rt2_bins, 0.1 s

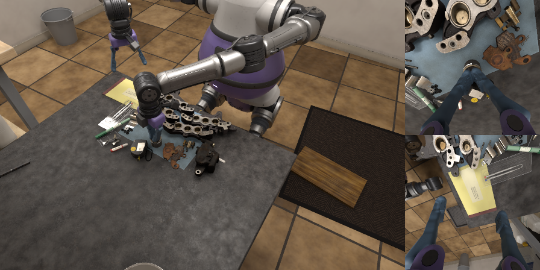R 478 -240 147, 1 0 -100, 84 -54 0, 100. L 633 -5 42, 2 0 -100, 23 97 0, 0. Camera 1040 436 740, -55 -34 -76, -54 84 2

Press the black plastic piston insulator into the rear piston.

0 128 128 128 128 128 128 0 128 128 133 128 128 128 254
